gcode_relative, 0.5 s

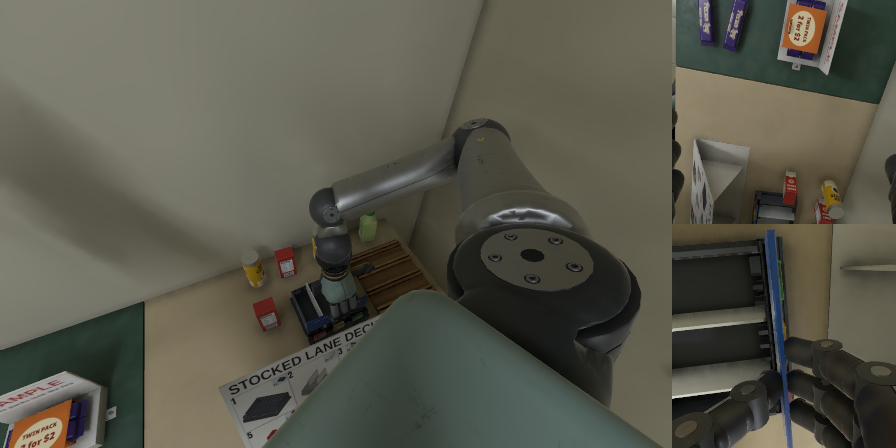R 335 -296 126, -10 4 -99, -94 32 11, 0, tips 0 -8 145, 23 8 147, 0 8 147, -23 8 147. L 541 242 517, 0 0 -100, 97 -26 0, 126, tips 0 76 145, 23 -74 147, 0 -74 147, -23 -74 147. Base. Head -46 47. Camera 111 -57 799, 47 -48 -74, -72 -70 0

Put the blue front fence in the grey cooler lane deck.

T1 G91 G1 X-0.6 Y-1.3 Z-36.1 A0.0 B0.3 C0.0 S0.0
